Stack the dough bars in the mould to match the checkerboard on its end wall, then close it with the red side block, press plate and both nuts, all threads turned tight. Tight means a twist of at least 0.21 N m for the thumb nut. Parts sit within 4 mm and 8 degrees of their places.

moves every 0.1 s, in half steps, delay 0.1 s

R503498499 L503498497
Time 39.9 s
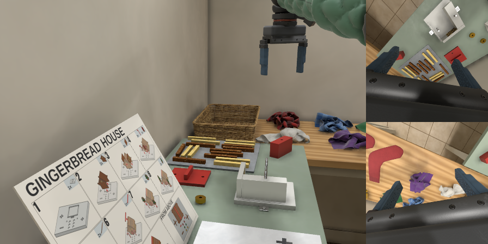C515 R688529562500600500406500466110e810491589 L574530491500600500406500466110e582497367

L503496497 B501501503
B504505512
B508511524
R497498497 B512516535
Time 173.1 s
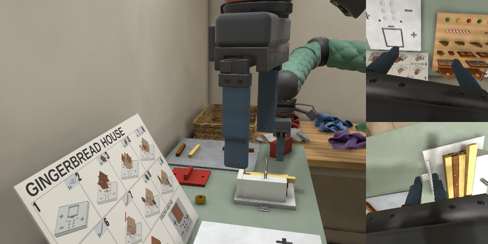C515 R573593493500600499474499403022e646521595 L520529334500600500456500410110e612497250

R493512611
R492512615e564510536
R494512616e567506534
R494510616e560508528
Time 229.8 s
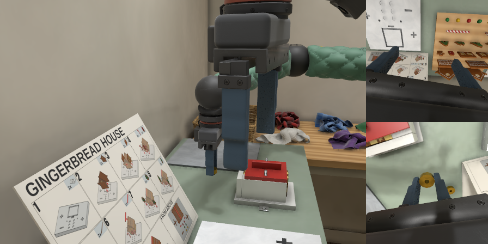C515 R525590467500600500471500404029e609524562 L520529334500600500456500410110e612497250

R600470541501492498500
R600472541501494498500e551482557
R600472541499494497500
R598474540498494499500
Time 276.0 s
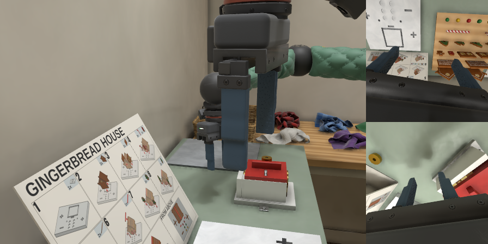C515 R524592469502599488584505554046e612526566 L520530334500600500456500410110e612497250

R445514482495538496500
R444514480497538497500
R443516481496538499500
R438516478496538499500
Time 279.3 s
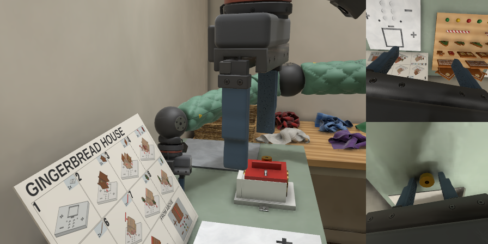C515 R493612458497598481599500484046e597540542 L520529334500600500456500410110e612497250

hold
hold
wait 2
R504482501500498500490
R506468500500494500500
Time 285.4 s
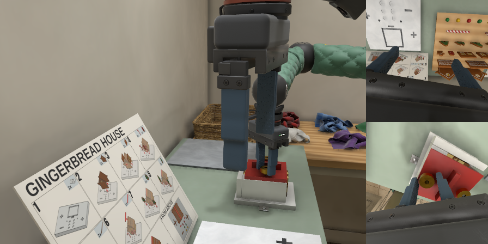C515 R557591460500600500443500582037e617524571 L520529334500600500456500410110e612498250

R502498501500392500500
R502498501500390500500e494504494
R504496501500390500500
R504496501500392500500
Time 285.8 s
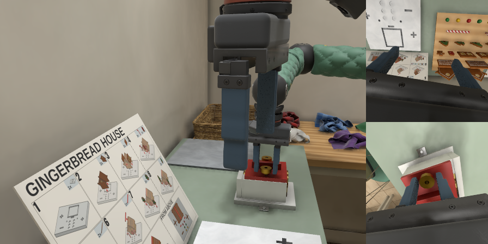C515 R557591460500600500402500520037e617524571 L520529334500600500456500410110e612497250

R504498501500390500500
R502498501500390500500
R502498501500390500500e494506494
R502498501500392500500
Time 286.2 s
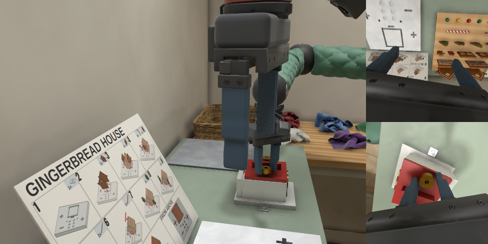C515 R557591460500600500416500445037e617525571 L520529334500600500456500410110e612497250

R502496501500392500500
R504498501500400500500
R504498501500416500500
R504498501500444500500e496498494
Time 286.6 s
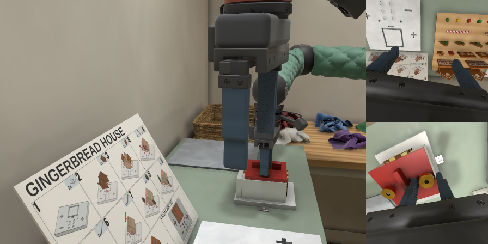C515 R557591460500600500472500404037e617526571 L520529334500600500456500410110e612497250

Le484518503
R502496501500494500500
R500494500500500500483
R504500501
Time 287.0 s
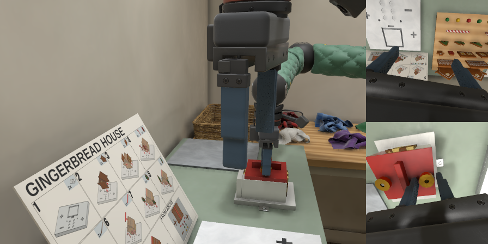C515 R557591460500600500483500401037e617524571 L520529334500600500456500410110e612498250

hold
hold
hold
hold
R502496501499528502500
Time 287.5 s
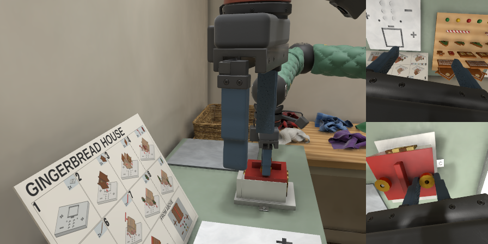C515 R557591460500600500483500402029e617524571 L520529334500600500456500410110e612498250

R502496501499558502500
R502498501500584500500
R502498501500596500500
R503498499500606500500
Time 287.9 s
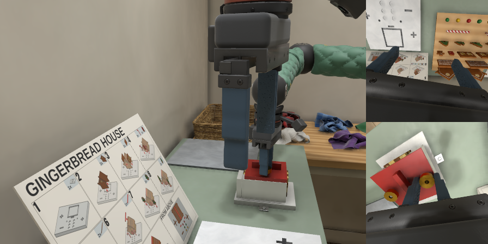C515 R557591460500600500435500424029e617524571 L520529334500600500456500410110e612498250

R503498499500606500500
R503498499499606502500
R503498499499606502500
R502498501500606500500e492500491
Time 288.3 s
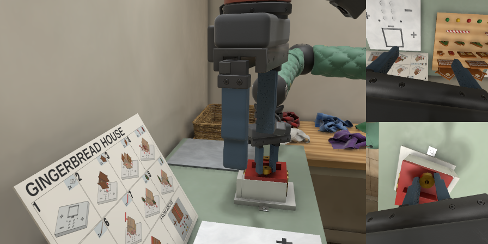C515 R557591460500600500401500489029e617525571 L520529334500600500456500410110e612498250

R502498501500606500500
R503498499499606502500
R503498499499604502500
R503498499499604502500e497502497
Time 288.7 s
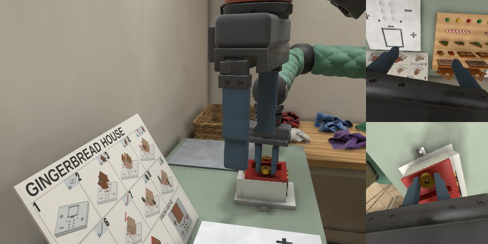C515 R557591460500600500420500560029e617525571 L520529334500600500456500410110e612497250

R502498501499606502500
R502498501500606500500
R502498501500606500500
R502498501499604502500e492500491
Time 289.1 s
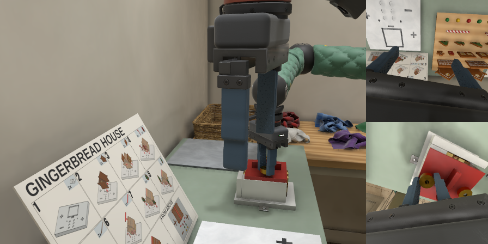C515 R557591460500600500482500598029e617525571 L520529334500600500456500410110e612498250

R502498501499606502500
R502498501500606500500
R502498501500606500500
R502498501500606500500e496498494
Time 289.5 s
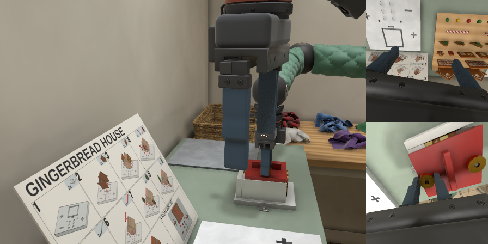C515 R557591460500600500555500584029e617524571 L520529334500600500456500410110e612497250

R502498501500606500500 Le486516504
R502498501500606500500
R502498501499604502500
R502498501499592502500
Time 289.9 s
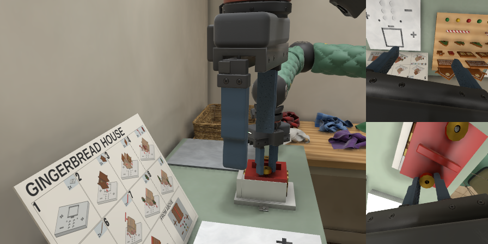C515 R557591460500600500597500524029e617523571 L520529334500600500456500410110e612497250

R502496501500574500510
R502496501500542500508
R502498501500516500500
hold
